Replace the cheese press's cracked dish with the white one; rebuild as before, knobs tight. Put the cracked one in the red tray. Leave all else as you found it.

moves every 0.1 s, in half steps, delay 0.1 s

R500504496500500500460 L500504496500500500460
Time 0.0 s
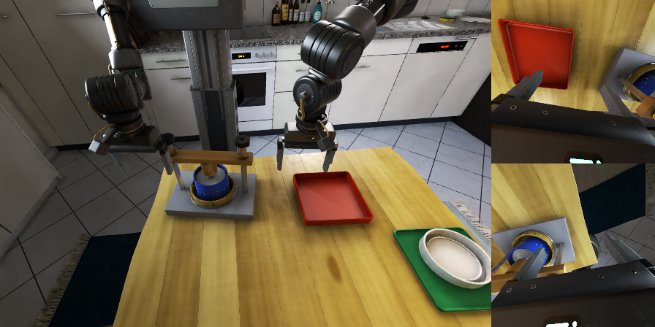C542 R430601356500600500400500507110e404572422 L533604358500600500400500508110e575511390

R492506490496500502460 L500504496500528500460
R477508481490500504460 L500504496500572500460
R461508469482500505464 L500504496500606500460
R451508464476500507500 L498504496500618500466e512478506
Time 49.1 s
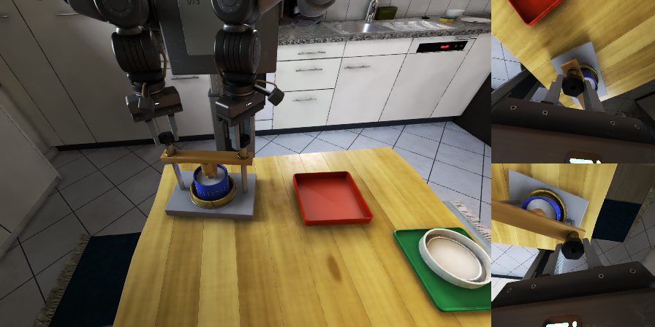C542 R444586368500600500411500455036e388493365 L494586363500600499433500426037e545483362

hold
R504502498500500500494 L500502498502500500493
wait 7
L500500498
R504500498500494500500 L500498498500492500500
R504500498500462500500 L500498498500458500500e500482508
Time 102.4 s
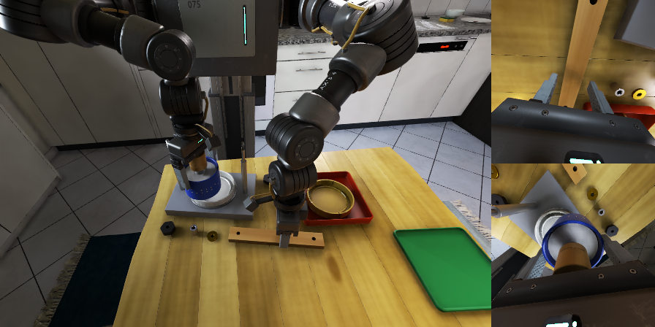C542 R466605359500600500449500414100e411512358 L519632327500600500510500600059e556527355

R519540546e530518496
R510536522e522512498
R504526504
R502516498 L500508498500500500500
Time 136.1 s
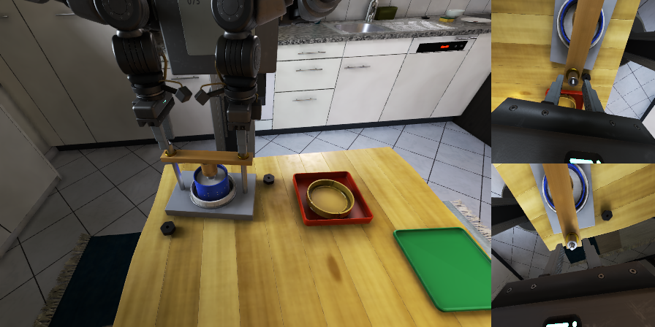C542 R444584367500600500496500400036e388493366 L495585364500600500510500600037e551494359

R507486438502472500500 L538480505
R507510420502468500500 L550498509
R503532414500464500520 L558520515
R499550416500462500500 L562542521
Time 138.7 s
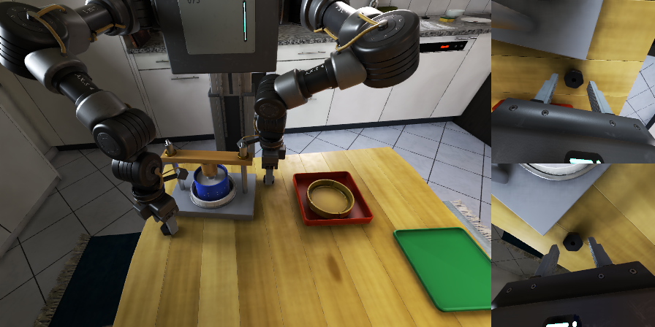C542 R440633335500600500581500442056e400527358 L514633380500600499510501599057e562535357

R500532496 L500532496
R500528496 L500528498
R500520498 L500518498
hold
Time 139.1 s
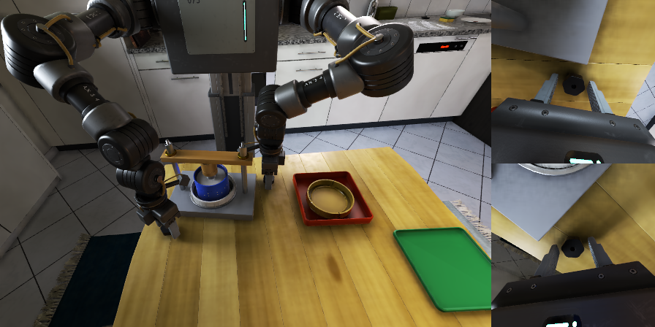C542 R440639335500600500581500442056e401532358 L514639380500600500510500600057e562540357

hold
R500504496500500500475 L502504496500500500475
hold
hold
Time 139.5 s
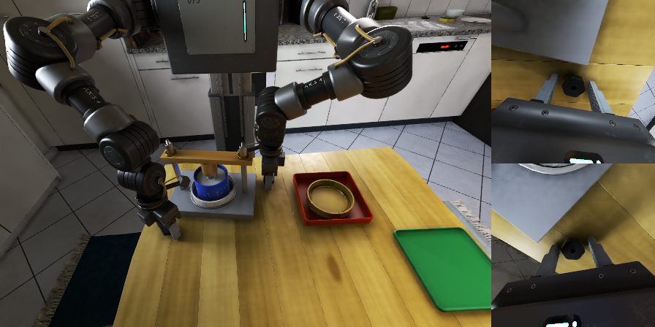C542 R440639335500600500581500442054e401532358 L514639380500600500510500599050e563540358

hold
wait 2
L500504498500500500493
R502504498500500500494
hold
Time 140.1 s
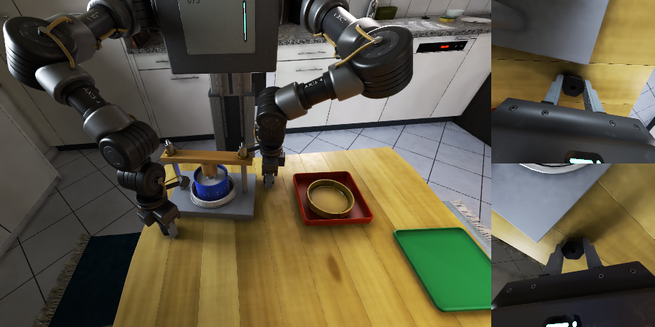C542 R440639335500600500581500442036e401532358 L514639380500600500510500600037e563540358

hold
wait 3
R500488496 L500494498
R500472496500496502500 L500484498
R500456496500486500500 L504476496
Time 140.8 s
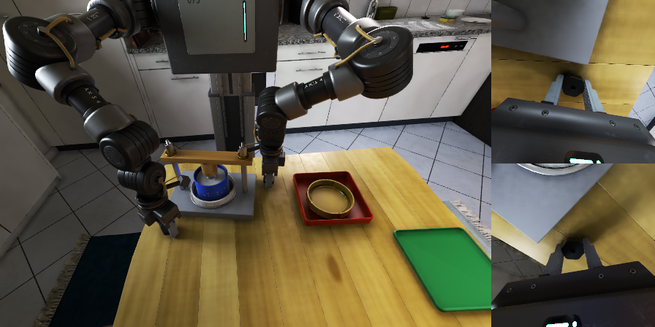C542 R440638335500600500581499442036e400529358 L514638380500600500510500600037e563539357

R500452498502474500500 L510478494
R500442498502466500500 L524474492
R502438498502462502500 L536470490
R502436502500460500500e486420506 L548460483e548446505
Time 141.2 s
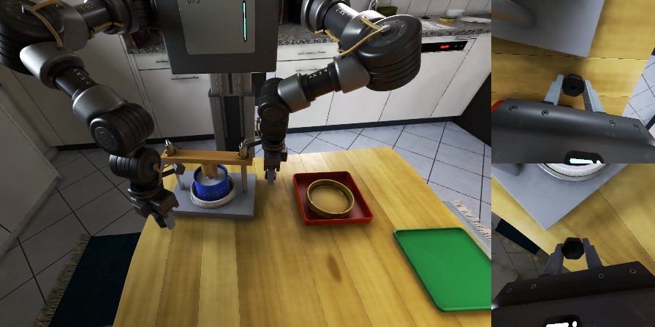C542 R440628335500600500589500455036e399523358 L516634380500600500510500599037e565536357

R502434502500460500500 L552452481
R502434506500460500500 L544442477
R502432506502460500500 L532434476
R502436508502460500500 L514430474
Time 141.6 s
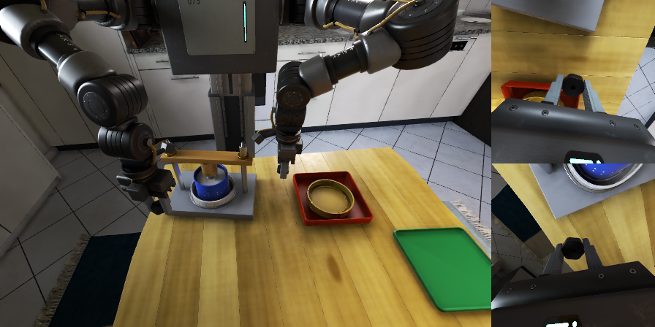C542 R440613336500600499599500484036e398507360 L526622376499600500510500600037e578522361

R502434508502460500500e474442518 L500426474
R502436512500460500500e476448518 L484428474
R502436514500460500500 L472426474
R504438518500460500500 L462430475
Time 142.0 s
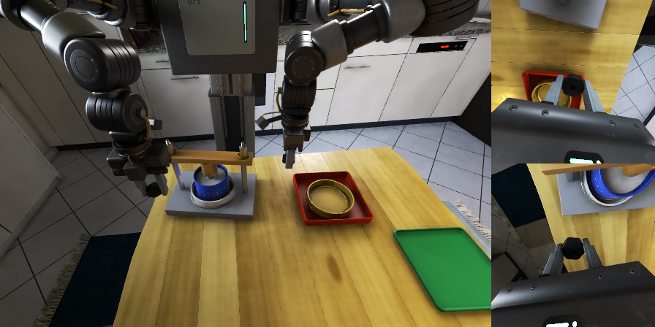C542 R440599339500600500599500512036e395498362 L526607372500600500510500600037e578509362

R506438522502460500500 L454432477
R506440528502460500500 L448438479e448428501
R506442532502460500500 L442440479
R505448538500460500500 L438446479
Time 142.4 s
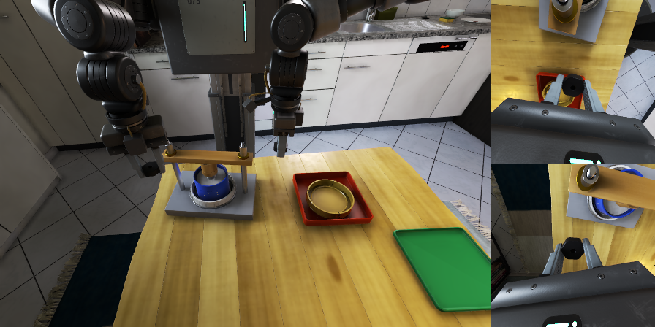C542 R441587344500600500592500538036e393488366 L517593368500600500510500600037e569497361

R505454544500460500500 L434450481
R507462550500460500500 L432456481
R509472556502460500500e492448530 L432460483
R509486562502460500500 L438472485
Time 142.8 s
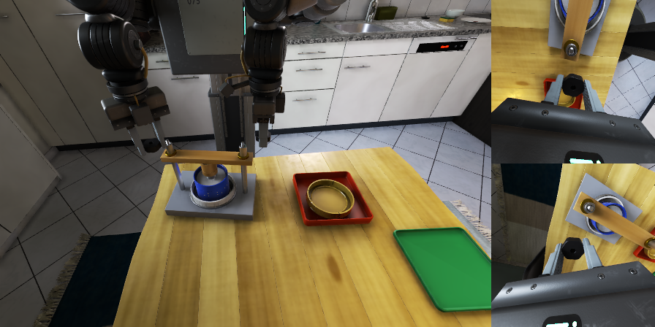C542 R442577354500600499579500562036e391479371 L504583365500600500510500600037e558491361

R507500562502460500500 L446486487
R505518552502464500500 L464502490
R505532540502466500500 L478510492
R506536522500476500500 L490516494
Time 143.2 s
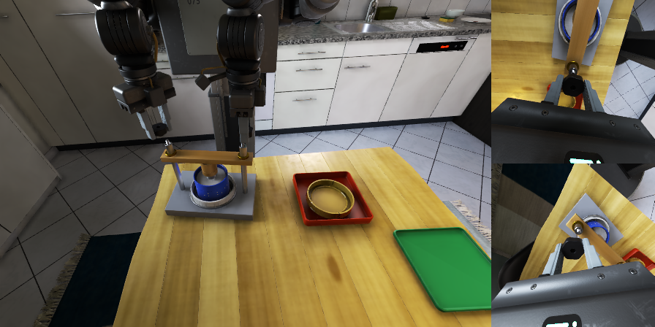C542 R443578366500600500560500580036e391478371 L495580363500600500510500600037e551490360

R504528506500486500500 L496516496
R502516498
R500508496
hold
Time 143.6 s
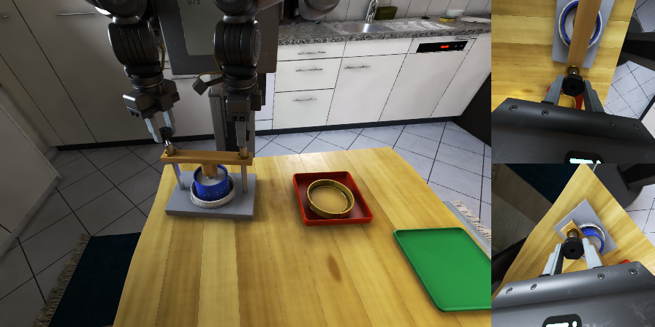C542 R444582368500600500552500585036e392481370 L494582363500600500510500600037e550491360

L500504496
L500504496
hold
hold
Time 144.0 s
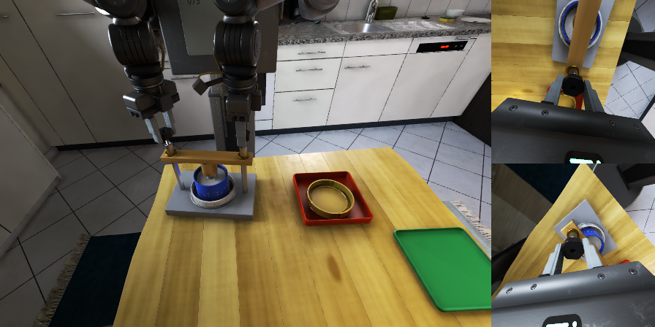C542 R444582368500600500553500585036e392481370 L494582363500600500510500600037e550491360

hold
hold
L498502496
R502500496
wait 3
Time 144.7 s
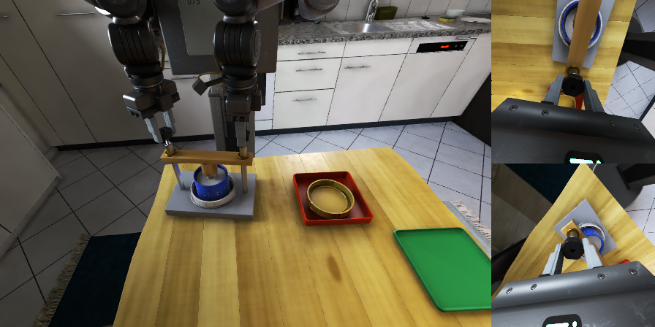C542 R444582368500600500553500585036e392481370 L494582363500600500510500600037e550491360

R500504498
R500508498 L498506498
R502510496 L498512498
R502512496 L500516498
R502512496 L500516496
R500512498 L500514496
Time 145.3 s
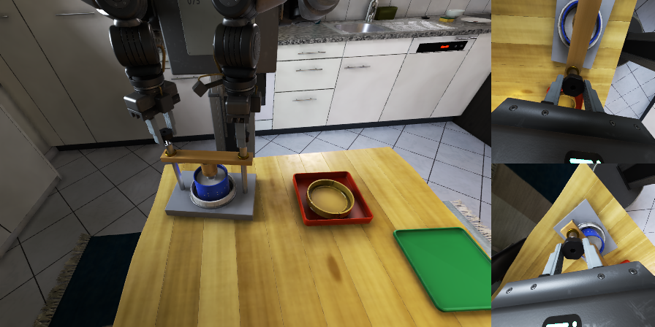C542 R444583368500600500553500585036e392482369 L494584363500600500510500600037e550492359

R500512496 L498514496
R500512496
R502512496
hold
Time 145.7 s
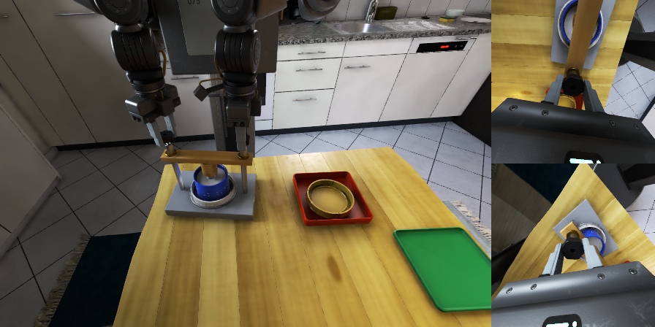C542 R444585368500600500553500585036e393484368 L494586363500600500510500599037e550494359

L500504496500500500504
hold
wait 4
R502504496500546500500e504484506 L498504496500546500500e494478508
R502504496500590500500 L498504496500592500500
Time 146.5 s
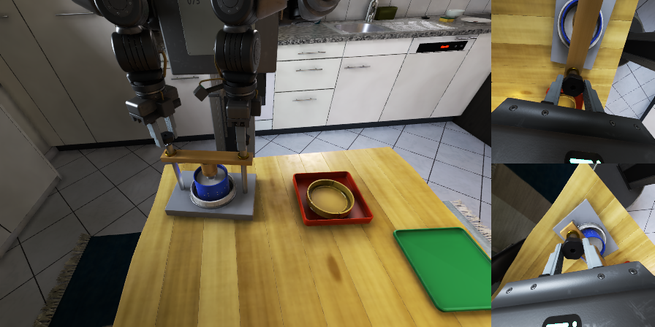C542 R444586368500600500553500585036e393484368 L494586363500600500510500599037e550494359

R502504496500618500500 L498504496500620500500
R502504498500620500500e500490504 L500504496500620500500e492476508
R502506498500622500500 L500504496500622500500
R502506498500622500500 L500504498500624500500
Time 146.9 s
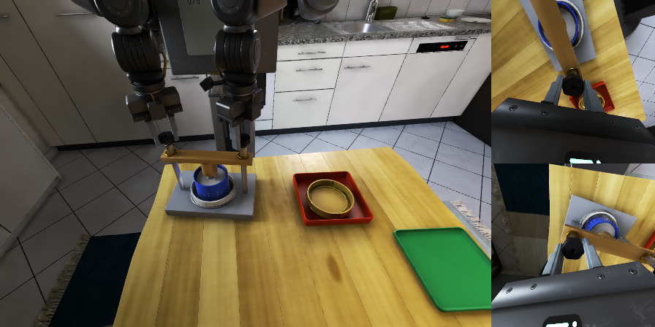C542 R444586368500600500595500533036e392484368 L494586363500600500571500570037e549491359

R502506498500622500500e500490504 L500504498500624500500e492474510
R502506498500622500500 L500504498500624500500
R502506498500620500500 L500504498500622500500
R502506498500622500500e500492504 L500504498500624500500e492476510
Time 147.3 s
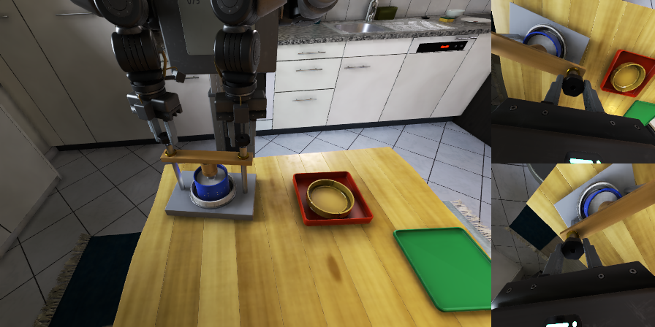C542 R444586368500600500583500444036e392485368 L494586363500600500599500484037e548489360

R502506498500620500500 L500504498500622500500
R502506496500622500500 L500504498500624500500
R502506496500622500500e500492504 L500504496500624500500e494474510
R504506496500622498500 L500504496500624500500
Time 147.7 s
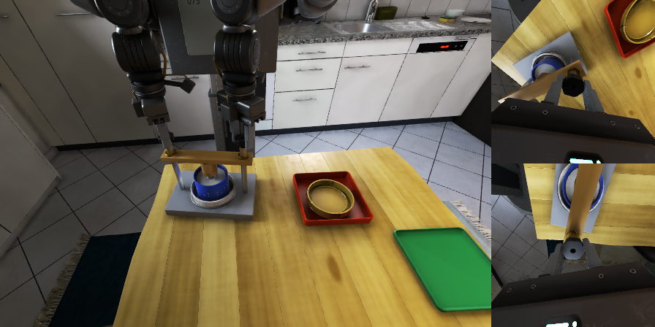C542 R444586368500600500516500401036e391486367 L494586363500600500554500416037e547486361

R504506496500620500500 L500504496500622500500
R504506496500622500500e500490504 L500504496500622500500e492474510
R502506496500622498500 L500504496500624500500
R502506496500614498511 L500506496500616500510
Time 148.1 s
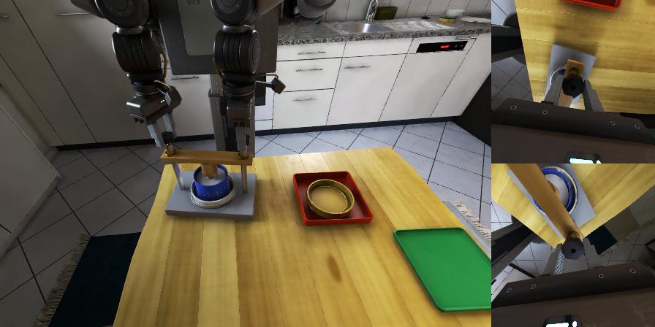C542 R444586368500600500447500415036e391487367 L494586363500600500485500401037e546485362

R502506496500576500500 L500504496500578500500
R502504496500534500500 L500504496500534500500
L500504496
R502502496
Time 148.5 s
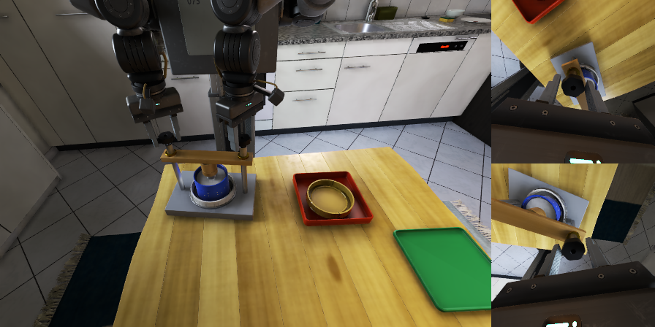C542 R444586368500600500411500455047e391488367 L494586363500600500435500424047e545484362

hold
hold
hold
R500504496500454500500e504480508 L500504496500462500500e500486506
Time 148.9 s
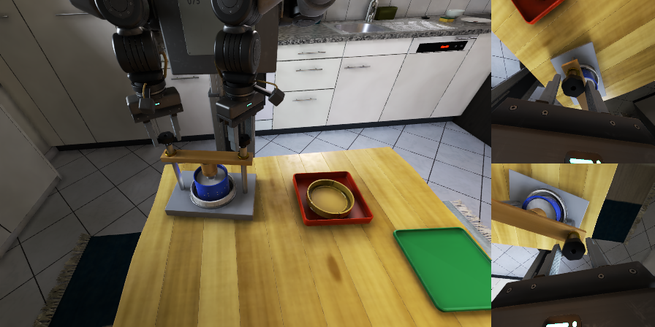C542 R444586368500600500411500455047e391488367 L494586363500600500435500424047e545484362

R500502496500408500500 L500504496500422500500
R502502498500378500500 L498502498500398500500
R502502498500378500500e506480506 L498502498500398500500e504494502
R500504496500378500500 L500504496500400500500
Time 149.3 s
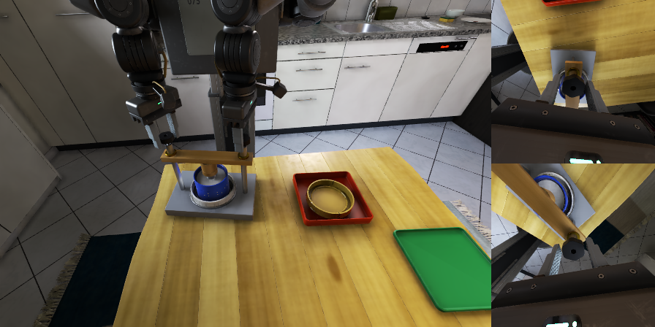C542 R444586368500600500461500408047e391487367 L494586363500600500488500401047e546485362

R500504496500376500500 L500504496500398500500
R500504496500378500500e506482508 L498504496500398500500e504496502
R502502496500376500500 L498502496500396500500
R502502496500376500500 L498502498500398500500
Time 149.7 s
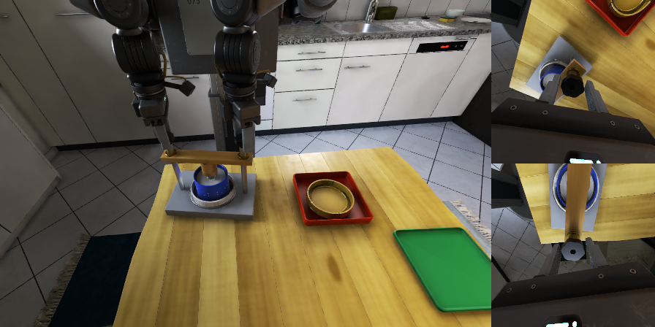C542 R444586368500600500542500409047e392486368 L494586363500600500554500416047e546487361

R502502498500376500500e506482508 L500502498500396502500e506494502
R500504496500378500500 L500504496500398500500
R500502496500376500500 L500504496502396500500
R500504496500378500500e506482508 L498504498502398500500
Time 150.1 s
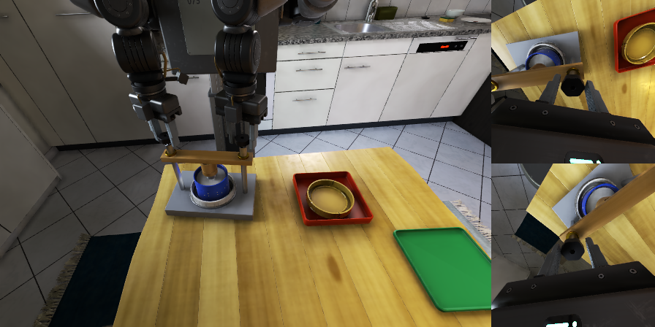C542 R444586368500600500595500470047e392485368 L494586363500600500596500470047e547489360

R500502496500378500500 L498502496500398500500
R500502498500376500500 L500504496500398500500e500492504
R502502498500378500500 L500504498500398500500
R500504498500378500500e506480508 L500502498500398500500
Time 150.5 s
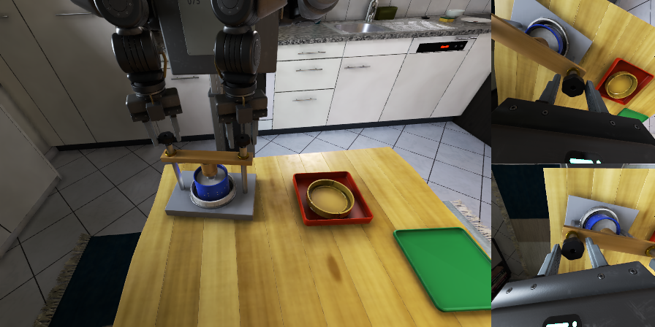C542 R444586368500600500586500550047e392484368 L494586363500600500592500538047e548490360

R500504496500376500500 L498502498500398500500
R500504496500376500500 L500504496500398500500
R502504496500378500500e504482508 L498504496500398500500
R502502496500380500500 L498502496500398500500
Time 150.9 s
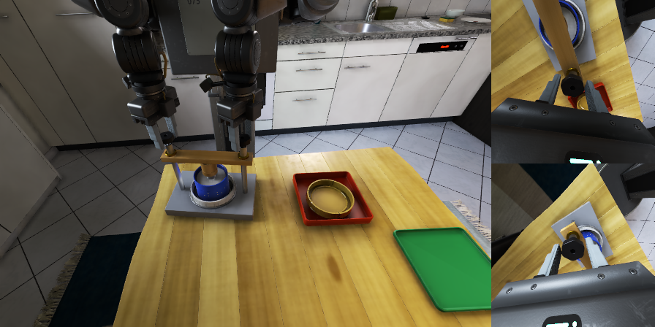C542 R444586368500600500530500595047e393483368 L494586363500600500554500584047e549492359

R500502496500378500500 L498502496502398500500e500494502
R500502498500376500500 L500504496502398500500
R500502498500378500500e506480508 L500504496500400500500
R502504496500378500500 L500504496500398500500
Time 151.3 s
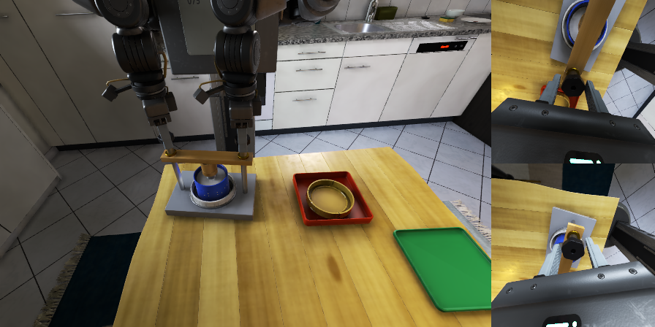C542 R444586368500600500442500581047e394482369 L494586363500600500479500598047e550494358

R502502496500378500500 L498502498500396500500
R502504496500376500500e506480510 L500504498500396500500e500494502
R500502496500384500500 L498504498500404500500
R500502496500424500500 L498502496500438500500
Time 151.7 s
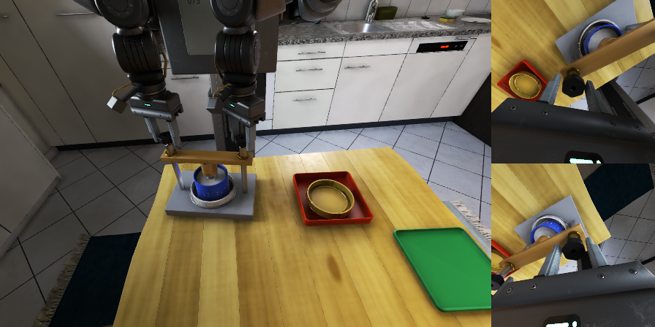C542 R444586368500600500401500513047e394481369 L494586363500600499422500563047e550496358

R500502498500466500500 L498502496502472500500
hold
R500504496502500500484 L500504496500500500484
hold
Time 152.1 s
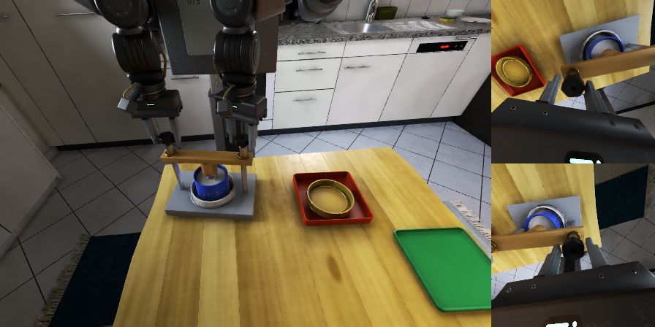C542 R444586368500600500400500498047e394481369 L494586363500600500415500552047e550496358

L500502498
hold
hold
L500502498500500500493
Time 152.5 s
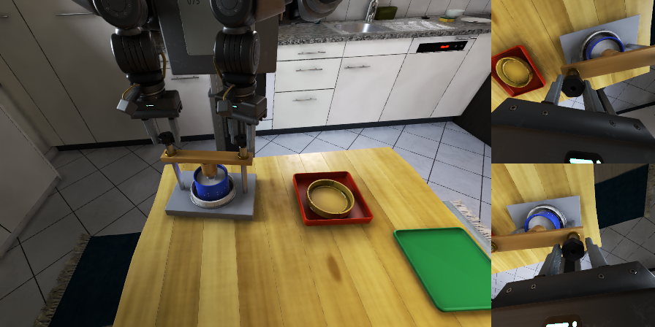C542 R444586368501600500400501498037e394481369 L494586363500600500415500553037e550496358

L500502498500500500504
hold
R502502498500500500493
R502502498500500500504
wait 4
R502502498500546502500 L500502498502546500500
R502502498500594502500 L500502498502592500500
R502502498500622500500e504488506 L500502498500620500500e496474508
